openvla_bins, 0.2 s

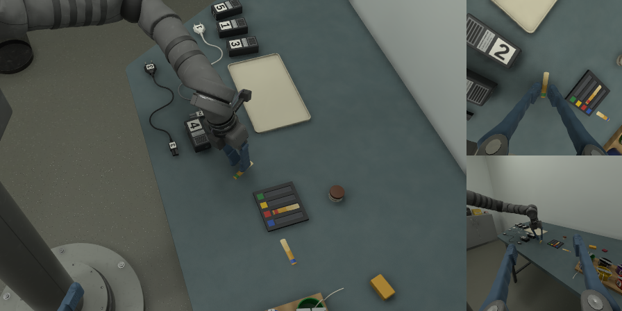R -209 255 845, 53 -67 53, 84 33 -42, 124. L 16 16 1281, 24 56 80, 72 46 -53, 16. Camera 1113, 0 -55 -83

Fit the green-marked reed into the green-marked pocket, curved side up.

128 128 128 128 128 128 255 131 132 132 134 113 135 34
